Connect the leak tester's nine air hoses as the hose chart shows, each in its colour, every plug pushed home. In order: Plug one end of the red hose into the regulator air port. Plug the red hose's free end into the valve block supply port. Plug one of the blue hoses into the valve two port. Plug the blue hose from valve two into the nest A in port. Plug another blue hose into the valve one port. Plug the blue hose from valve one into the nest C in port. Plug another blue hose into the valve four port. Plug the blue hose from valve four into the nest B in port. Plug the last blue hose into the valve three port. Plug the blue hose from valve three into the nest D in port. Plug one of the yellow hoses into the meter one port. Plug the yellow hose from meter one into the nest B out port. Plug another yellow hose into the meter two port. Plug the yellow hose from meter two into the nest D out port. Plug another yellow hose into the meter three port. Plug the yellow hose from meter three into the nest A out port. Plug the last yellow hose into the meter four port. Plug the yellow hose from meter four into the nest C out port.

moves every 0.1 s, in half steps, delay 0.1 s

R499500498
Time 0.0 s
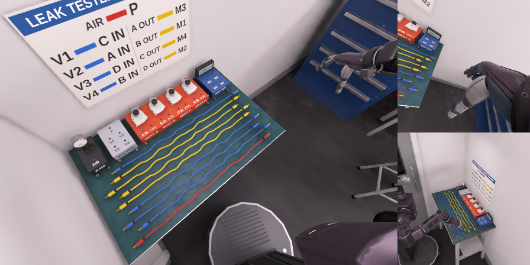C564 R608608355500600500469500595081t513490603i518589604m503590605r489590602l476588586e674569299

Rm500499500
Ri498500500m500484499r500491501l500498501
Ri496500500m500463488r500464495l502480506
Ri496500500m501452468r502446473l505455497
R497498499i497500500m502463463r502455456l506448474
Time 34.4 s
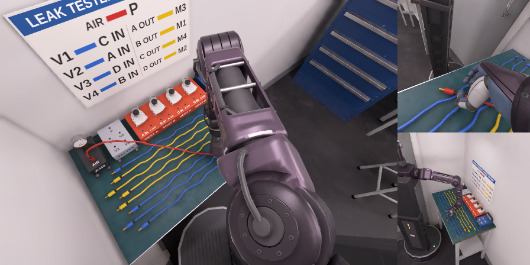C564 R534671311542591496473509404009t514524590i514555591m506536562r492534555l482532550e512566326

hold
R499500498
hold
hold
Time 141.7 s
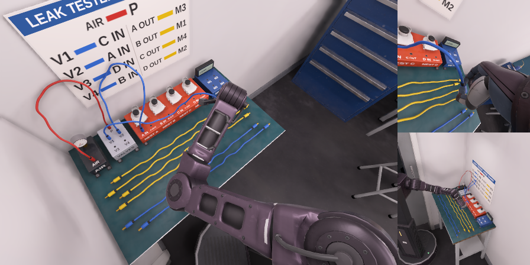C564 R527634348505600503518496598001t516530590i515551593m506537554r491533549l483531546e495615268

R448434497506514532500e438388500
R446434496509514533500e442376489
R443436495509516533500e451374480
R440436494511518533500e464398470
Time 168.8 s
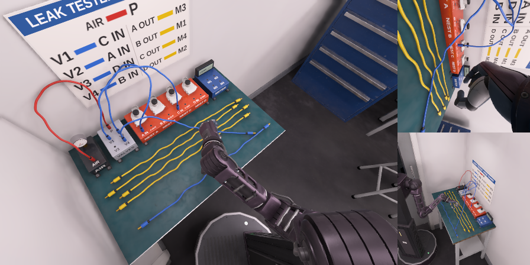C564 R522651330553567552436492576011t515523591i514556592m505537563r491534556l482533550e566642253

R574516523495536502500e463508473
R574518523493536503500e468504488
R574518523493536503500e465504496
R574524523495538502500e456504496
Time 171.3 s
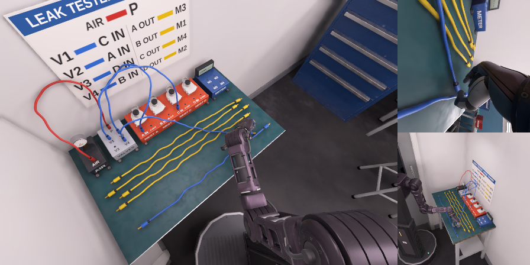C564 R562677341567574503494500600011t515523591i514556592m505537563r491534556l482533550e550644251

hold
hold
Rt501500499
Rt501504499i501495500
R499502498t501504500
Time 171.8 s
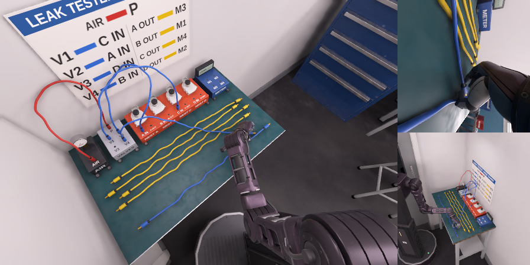C564 R562680341567574503494500600010t514524590i514555592m505537563r491534556l482533550e550644251

Rt501504500
R499504498i500495500
Rt500503500i500495500
hold
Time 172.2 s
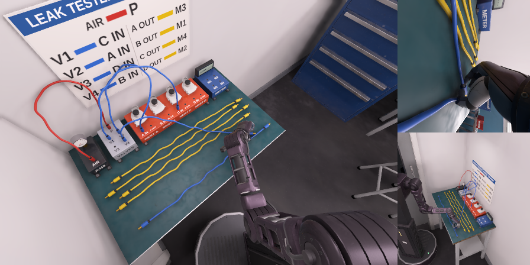C564 R562680341567574504494500600005t514526591i515550592m505537563r491534556l482533550e550644251

Rt500498500
R501504497500500500500t502507496i502491496m500500499r500500498l501500499
Rt503516491i504484490m500500497l501500498
R500504496t504523486i505480485r500500497
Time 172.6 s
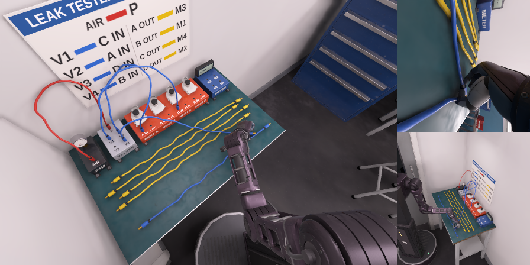C564 R562680341567574504494500600003t514527590i516548591m505537562r491534555l482533549e550644251

Ri505480485m500500497l501500498
Rm500500497r500500498l501500498
Rr500500498
Rt504523486i505479485m500500497r500500498l500500498
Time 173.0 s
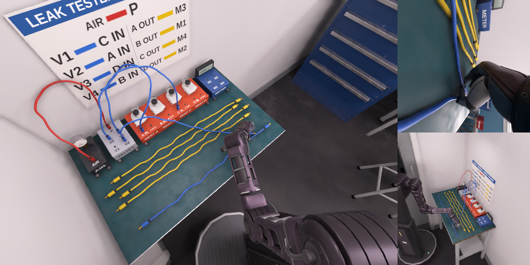C564 R562680341567574504494500600003t514527590i515548591m505537558r491534553l483533547e550644251

Rt504523485r500500498l500500498
Ri505479484m500500498r500500498l501498500
hold
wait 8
R498476496
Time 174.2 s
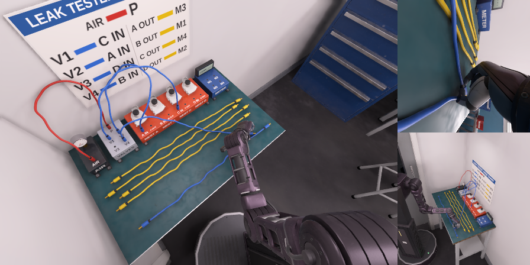C564 R562680341567574504494500600003t514528591i515548592m505537555r492533550l483531546e550644251

R495446498502502504500
R478422501504508514500
R461416500505516524500e431494516
R452418500505518531500e395486520
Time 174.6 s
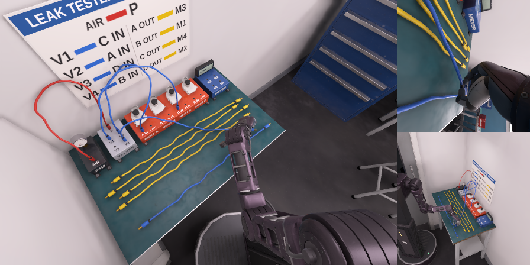C564 R558667341559581502500497600002t515528591i515548592m505537555r492533550l483531546e544644252

R452426500506520532500e385476522
R452430500508520532500e386464526
R453432499507520530500e387452527
R452434500505518531500e388440529
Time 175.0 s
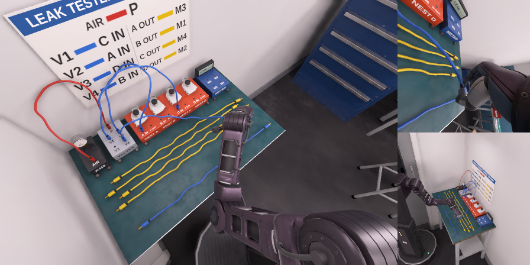C564 R547652341539592500515494599002t515528591i515548592m505537555r492533550l483531546e520637257

R452436500506518532500e392430528
R452438500508520532500e397422525
R451438498508520532500e402412521
R449438499507518530500e413404516
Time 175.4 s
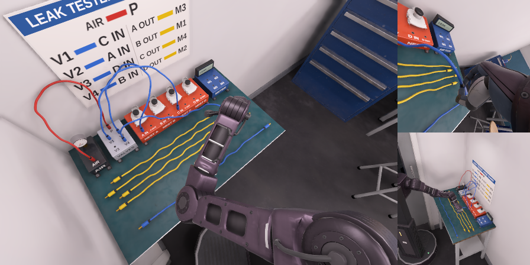C564 R536639342516599501530494595002t515528591i515548592m505537555r492533550l483531546e497620262

R447438500510518531500e436420509
R445438501511520530500e457440502
R443438500511520530500e464448494
R440438499511520530500
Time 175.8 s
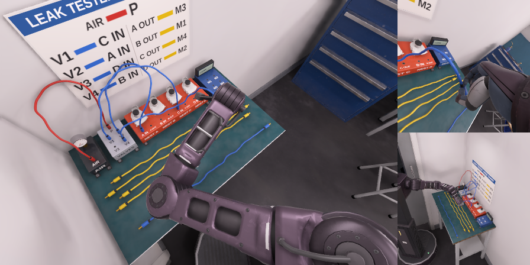C564 R525628342497600507543495590002t515528591i515548592m505537555r492533550l483531546e488608263

R437438498513520529500
R436440499515520528500
R432442500517520527500
R429442499519520527500
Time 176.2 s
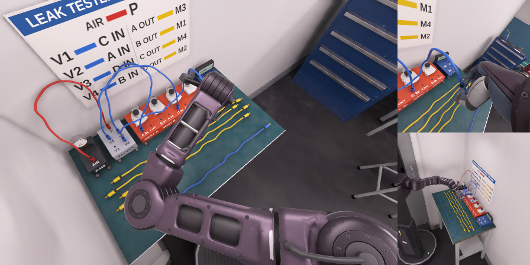C564 R509614343476595521558497581002t515528591i515548592m505537555r492533550l483531546e480595257

R427446498519520527500
R426462497520520524500
R425482495520520524500
R430520490519520522500
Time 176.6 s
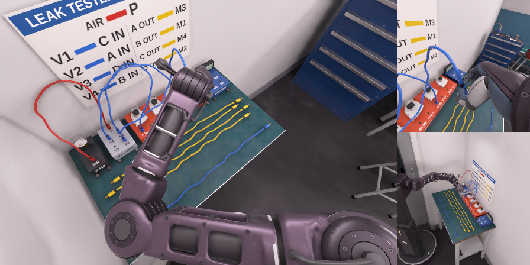C564 R495605344465587536569498573002t516528591i515548592m505537555r492533550l483531546e477590250

R436556485518518520500e522562448
R450584481516516515500e544600458
R463600482512512512500e561614470
R468604484511510510500e570610481
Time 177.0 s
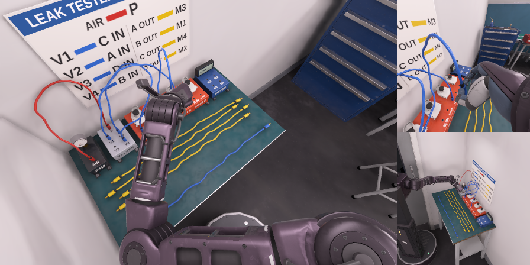C564 R482618341460577550577499563002t516528591i515548592m505537555r492533550l483531546e481602239

R469606486511508510500e577602491
R471606489512508512500e580590503
R471606494515508513500e582578515
R470602507521506517500e581568533
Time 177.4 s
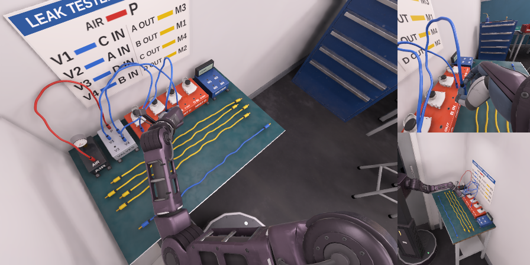C564 R474643339458568561582499557002t516528591i515548592m505537555r492533550l483531546e501627238

R472592520524502520500e576554551
R480572523521500517500e553532548
R487548519517500512500
R492524510510500508500
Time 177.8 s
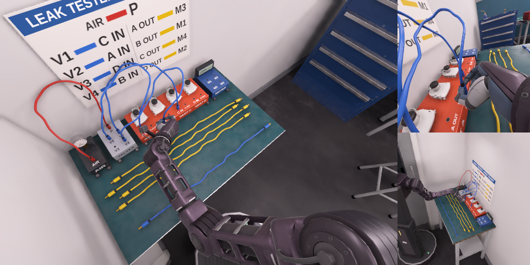C564 R469658343453554570583499556001t516529591i515548592m505537555r492533550l483531546e512634245

hold
hold
hold
R500498500
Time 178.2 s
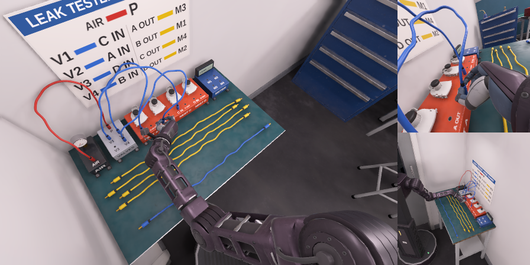C564 R468660344452551571583500556001t517529591i515548592m505537555r492533550l483531546e513635248

hold
hold
hold
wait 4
R494500511504500494500
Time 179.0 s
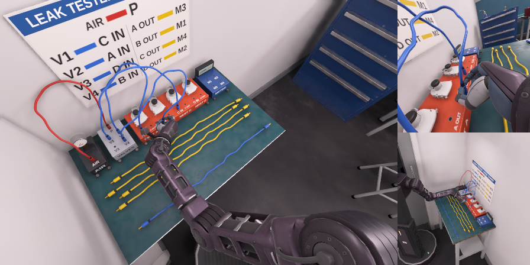C564 R468660345452551571583500556001t517529591i515548592m505537555r492533550l483531546e513634248

R485502525507500486500
R479504531508500483500
R483504530506500484500
R492504517504500489500
